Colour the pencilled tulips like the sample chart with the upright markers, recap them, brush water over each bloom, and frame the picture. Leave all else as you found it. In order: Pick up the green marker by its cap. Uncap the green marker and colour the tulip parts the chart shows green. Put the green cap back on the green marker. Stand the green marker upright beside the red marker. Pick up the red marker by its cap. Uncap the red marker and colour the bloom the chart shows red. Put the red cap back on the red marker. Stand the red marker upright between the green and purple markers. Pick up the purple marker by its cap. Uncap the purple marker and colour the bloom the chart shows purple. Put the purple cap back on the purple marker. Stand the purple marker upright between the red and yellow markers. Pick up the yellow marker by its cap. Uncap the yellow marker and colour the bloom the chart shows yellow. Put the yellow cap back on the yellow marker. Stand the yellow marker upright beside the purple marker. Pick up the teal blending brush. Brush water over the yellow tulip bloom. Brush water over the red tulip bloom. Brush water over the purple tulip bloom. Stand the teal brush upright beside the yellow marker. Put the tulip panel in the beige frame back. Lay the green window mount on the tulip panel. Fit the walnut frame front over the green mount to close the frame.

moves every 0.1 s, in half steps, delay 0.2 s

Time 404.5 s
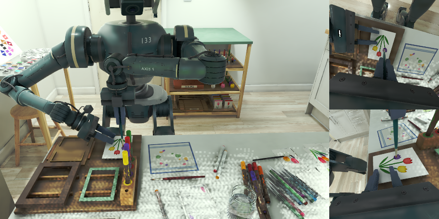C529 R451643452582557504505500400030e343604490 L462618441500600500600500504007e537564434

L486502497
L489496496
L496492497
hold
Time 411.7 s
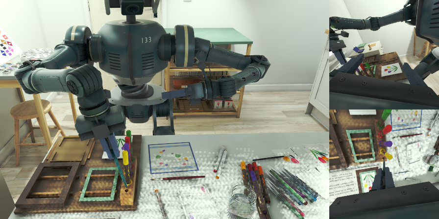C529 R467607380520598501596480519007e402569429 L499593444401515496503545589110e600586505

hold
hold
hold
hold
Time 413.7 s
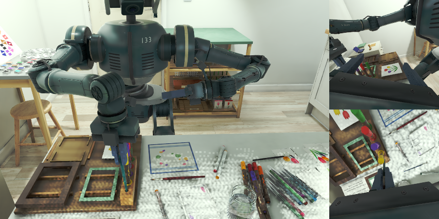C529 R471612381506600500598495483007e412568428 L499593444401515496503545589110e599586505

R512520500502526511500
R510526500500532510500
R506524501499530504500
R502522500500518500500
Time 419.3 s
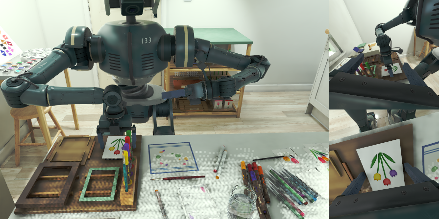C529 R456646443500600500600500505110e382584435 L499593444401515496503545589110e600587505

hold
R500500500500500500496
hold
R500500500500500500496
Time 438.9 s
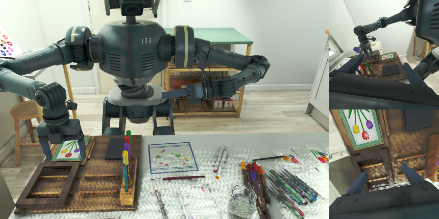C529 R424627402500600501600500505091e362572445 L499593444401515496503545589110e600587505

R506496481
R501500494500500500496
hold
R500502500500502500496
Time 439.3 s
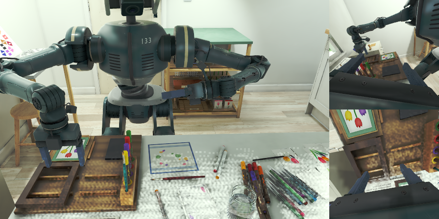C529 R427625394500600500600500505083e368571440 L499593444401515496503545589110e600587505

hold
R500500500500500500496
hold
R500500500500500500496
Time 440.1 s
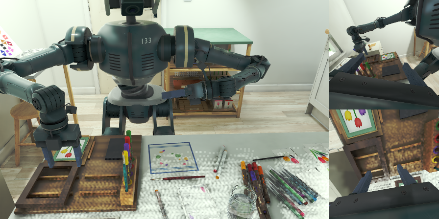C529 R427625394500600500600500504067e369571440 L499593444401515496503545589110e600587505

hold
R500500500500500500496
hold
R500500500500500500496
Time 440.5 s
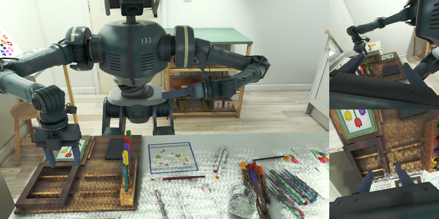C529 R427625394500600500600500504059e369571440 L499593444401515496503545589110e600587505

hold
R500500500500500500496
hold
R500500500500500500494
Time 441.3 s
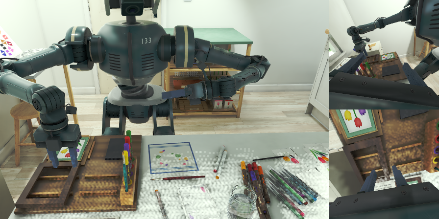C529 R426626394500600500600500504045e368572440 L499593444401515496503545589110e600587505

R498564502
R498556500
R500540500
R500524500
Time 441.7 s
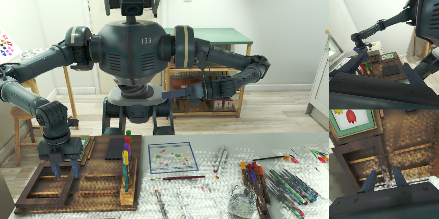C529 R426638394500600501600500504045e368576441 L499593444401515496503545589110e600587505

R500510500
R500504500
R500500500498500500460
R500500500500500500460
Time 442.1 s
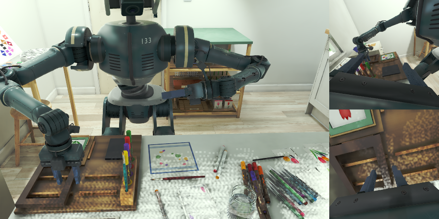C529 R426643394500600500600500504045e369579441 L499593444401515496503545589110e600587505

R500500500500500500460
R500500500500500500465
hold
R500500500
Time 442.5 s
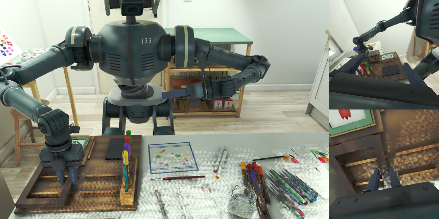C529 R426643394500600500600500504022e369579441 L499593444401515496503545589110e600587505

hold
hold
R500492500e500488498
R500482502
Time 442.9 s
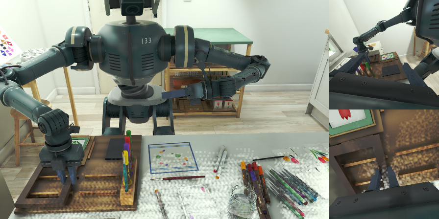C529 R426643394500600500600500504020e369579441 L499593444401515496503545589110e600587505

R500470512
R500466529502500502500
R501474557503500505500
R504486582503500505500
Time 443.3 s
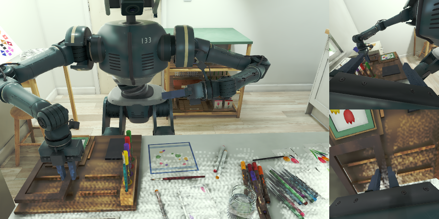C529 R426638396500600500600500504020e368577441 L499593444401515496503545589110e600587505

R503496596505500505500
R502500600505500505500
R502502602505500505500
R502502600505500503500
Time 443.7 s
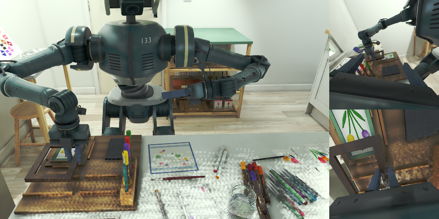C529 R427636414497600502600503504020e363575445 L499593444401515496503545589110e600587505

R503506588505500503500
R504510572
R502510549
R502506531
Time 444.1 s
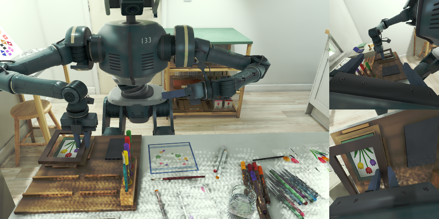C529 R427636433495600505600505504020e358576448 L499593444401515496503545589110e600587505

hold
hold
R500500500
hold
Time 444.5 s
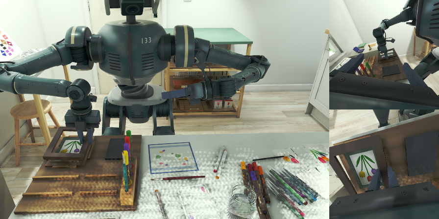C529 R428638439495600505600505504020e358577449 L499593444401515496503545589110e600587505

hold
hold
hold
R500508498500498502500
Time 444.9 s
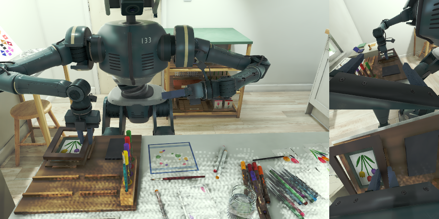C529 R428638439495600505600505504020e358577449 L499593444401515496503545589110e600587505

R500516498499498504500
R500518498
R500514498
R500512500
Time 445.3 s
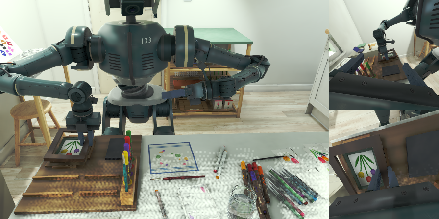C529 R428640439493600505600507505020e358578449 L499593444401515496503545589110e600587505

R498508502
R493504505
R490502508
R495504507496500497500
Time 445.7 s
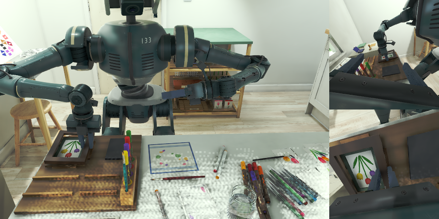C529 R428642439493600505600507505020e359579449 L499593444401515496503545589110e600587505

R497506504493500495500
R498508502493500495500
R498508502495500495500
hold
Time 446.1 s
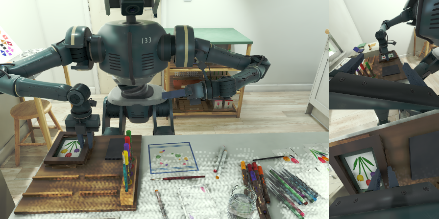C529 R427643440497600501600503505020e356580451 L499593444401515496503545589110e600587505

hold
R498504502502500500512
hold
hold
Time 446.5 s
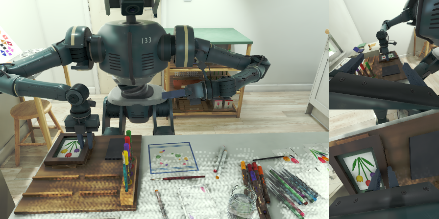C529 R427643440499600499600501505020e355580453 L499593444401515496503545589110e600587505

hold
R500500500
R500494500
R500486498
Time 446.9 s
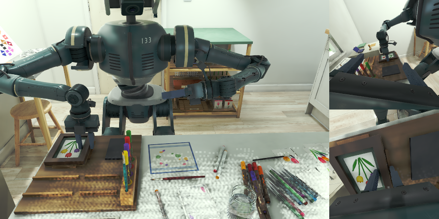C529 R427644440499600500600501505032e355580453 L499593444401515496503545589110e600587505

R496478499
R488474498500500500540e488482508
R474482497500500500540e478482520
R462494496500500500540e469488533
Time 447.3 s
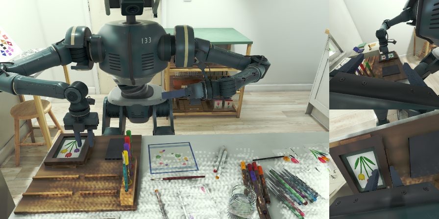C529 R426640440499600500600501505032e354579453 L499593444401515496503545589110e600587505

R458498498500500498540e465488540
R458500498500500498540
R462502498500500500540
R467508500500500500536
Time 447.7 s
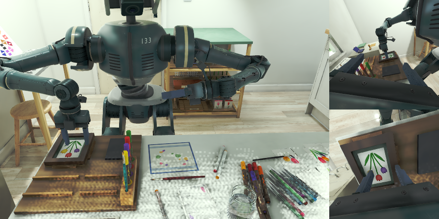C529 R418639439500600500600500505065e348576459 L499593444401515496503545589110e600587505

R482514498
R494520499
R500522500
R500520500
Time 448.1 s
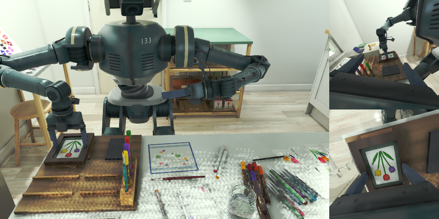C529 R413641439500600500600500505101e344575466 L499593444401515496503545589110e600587505

R498524500
R498526500
R498526500
hold
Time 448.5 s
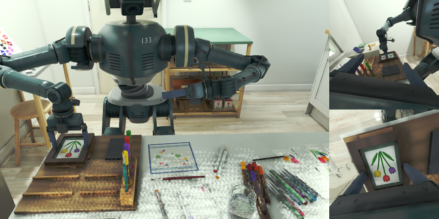C529 R413642439500600499600500505105e344576466 L499593444401515496503545589110e600587505

hold
R498516500
R500506500
R506496501
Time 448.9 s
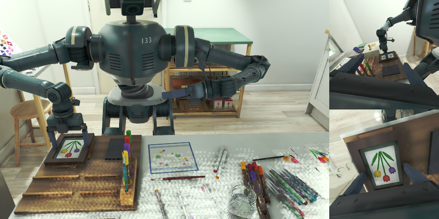C529 R413642439500600500600500505105e344576466 L499593444401515496503545589110e600587505

R514486501500500500460
R526486501500500500460
R536494501500500500460
R540500502500500500460
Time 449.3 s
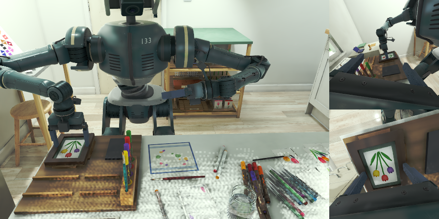C529 R415640439500600500600500505098e345576464 L499593444401515496503545589110e600587505

R538500502500500500460
R536502501500500500461
R532504502
R522510502
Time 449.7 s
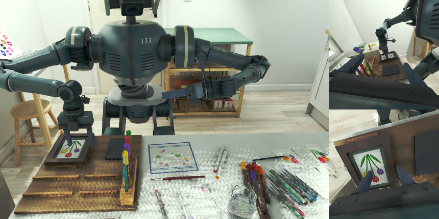C529 R423640439500600500600500505062e350577457 L499592444401515496503545589110e600587505

R510514500
R502516500
R500512500
R500506500
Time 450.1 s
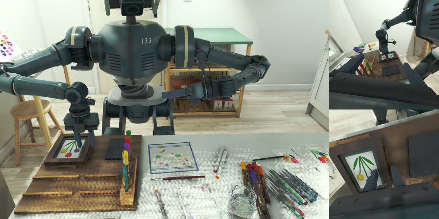C529 R427642440499600500600500505036e354579453 L499593444401515496503545589110e600587505

R500502500
hold
R500500500500500500464
hold
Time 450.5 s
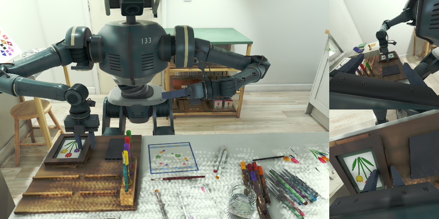C529 R427643440500600500600500505036e354580453 L499593444401515496503545589110e600587505

hold
hold
hold
hold
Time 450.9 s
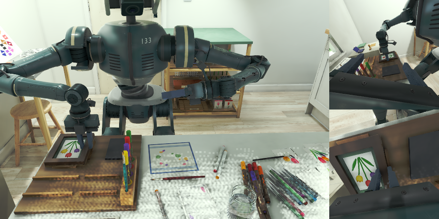C529 R427643440500600500600500505021e354580453 L499593444401515496503545589110e600587505

hold
hold
R500496500
R500490500
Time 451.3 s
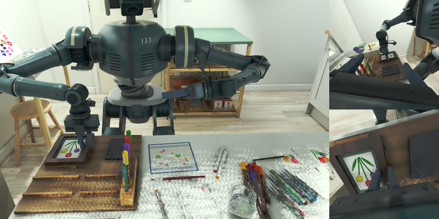C529 R427643440500600500600500505020e354580453 L499593444401515496503545589110e600587505

hold
hold
hold
R500504500
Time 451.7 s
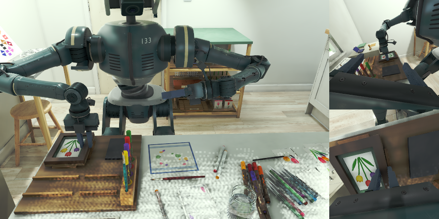C529 R427642440500600500600500505020e354579453 L499593444401515496503545589110e600587505

R500508500500500502514
hold
hold
hold
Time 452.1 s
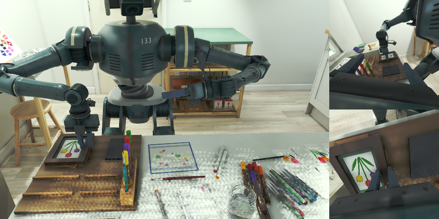C529 R427643440500600500600500505025e354580453 L499593444401515496503545589110e600587505

hold
R500492500
R498480500
R493458496e489472504
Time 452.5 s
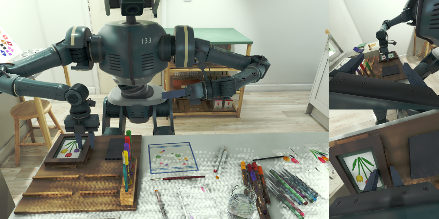C529 R427643440499600500600501505034e355580453 L499593444401515496503545589110e600587505

R487438493500500500540
R475422485500500500540
R462414478500500500540
R456410475500500500540
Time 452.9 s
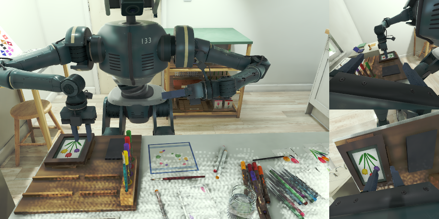C529 R425632439499600500600501505039e353575454 L499593444401515496503545589110e600587505

R454408474502500500540
R454410474502500500540
R458418477500500500539
R469440483
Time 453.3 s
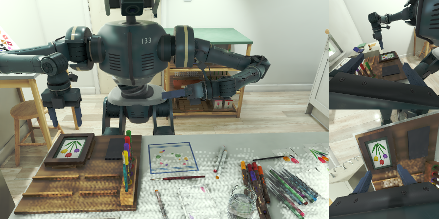C529 R415613433500600500600500505075e347567460 L499593444401515496503545589110e600587505

R480462490
R491482494
hold
hold
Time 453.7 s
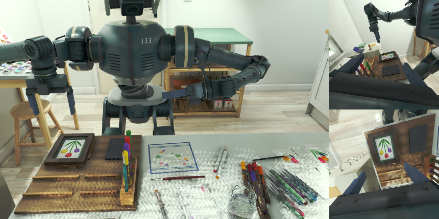C529 R409601430500600500600500505110e345563464 L499593444401515496503545589110e600587505

hold
hold
hold
hold
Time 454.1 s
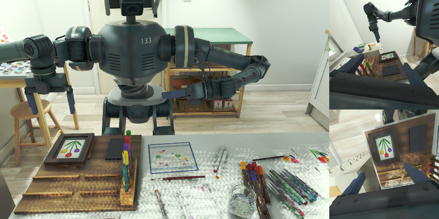C529 R409601430500600500600500504110e345563463 L499593444401515496503545589110e600587505

hold
hold
hold
hold
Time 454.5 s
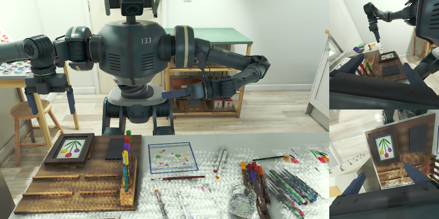C529 R409601430499600500600501504110e345563463 L499593444401515496503545589110e600587505

hold
hold
hold
hold
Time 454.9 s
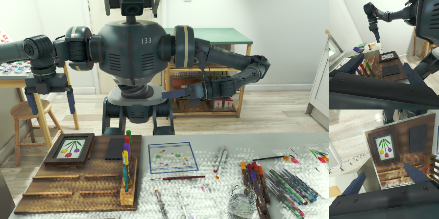C529 R409601430499600500600501504110e345563463 L499593444401515496503545589110e600587505

hold
hold
hold
hold
